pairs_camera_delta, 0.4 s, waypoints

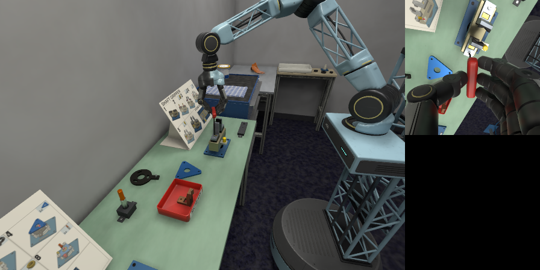R 52 -122 915, 11 87 48, 99 -11 -3, 12, tips 0 -19 176, 30 16 177, 0 16 177, -30 16 178. Camera 1511, -4 -85 -53

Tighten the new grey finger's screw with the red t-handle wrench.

position x=-2 y=+5 z=+3 rotation rx=+0.0 ry=+0.3 rz=+0.2 grip=-12 thumb thumb_x=+0 thumb_y=+22 thumb_z=-10 index index_x=+0 index_y=-13 index_z=-5 middle middle_x=+0 middle_y=-10 middle_z=-4 ring ring_x=+0 ring_y=-13 ring_z=-5
